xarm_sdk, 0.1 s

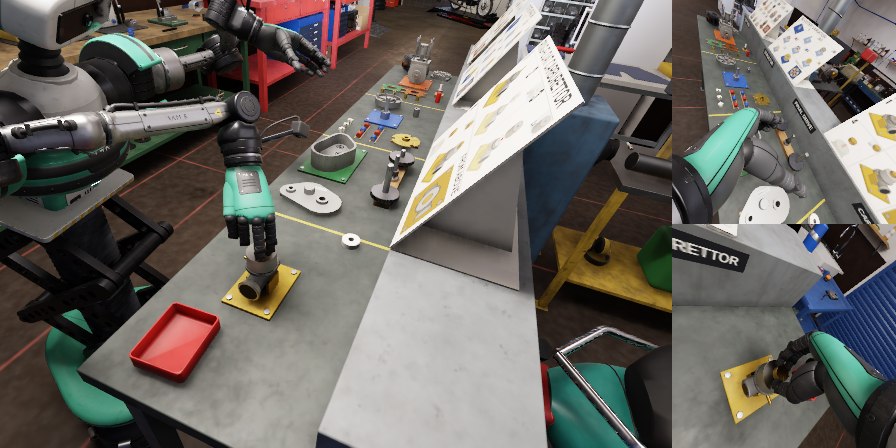R 564 -132 114, 0 -1 -100, 54 -84 0, 18, tips 15 28 124, 24 61 125, 6 62 125, -10 40 64, -21 39 58. L 522 278 307, 82 -34 -46, -32 -94 13, 96, tips 15 12 123, 21 -106 124, 4 -106 125, -13 -107 122, -28 -104 102. Camera 762 -558 537, -13 77 -62, 97 24 9
right.set_servo_cartesian([564.0, -131.5, 113.8, 179.8, 0.2, 32.6])
right.set_gripper_position(164)
right.move_thumb(15.1, 28.4, 124.4)
right.move_index(23.7, 61.4, 125.3)
right.move_middle(5.9, 62.3, 125.2)
right.move_ring(-10.1, 40.1, 64.4)
right.move_little(-21.1, 39.0, 58.0)
left.set_servo_cartesian([522.0, 277.5, 306.6, 164.6, -61.4, -5.1])
left.set_gripper_position(850)
left.move_thumb(15.0, 12.0, 123.1)
left.move_index(21.1, -105.7, 124.2)
left.move_middle(4.0, -106.2, 125.3)
left.move_ring(-12.6, -106.9, 121.6)
left.move_little(-28.2, -104.4, 102.2)

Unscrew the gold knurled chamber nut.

right.set_servo_cartesian([564.1, -132.0, 113.4, 179.8, 0.2, 39.1])
right.set_gripper_position(31)
right.move_thumb(15.8, 38.8, 121.8)
right.move_index(22.6, 55.5, 123.5)
right.move_middle(5.7, 57.2, 123.2)
right.move_ring(-10.1, 40.1, 61.5)
right.move_little(-20.3, 39.5, 55.6)
left.set_servo_cartesian([522.0, 277.2, 306.6, 164.7, -61.4, -5.2])
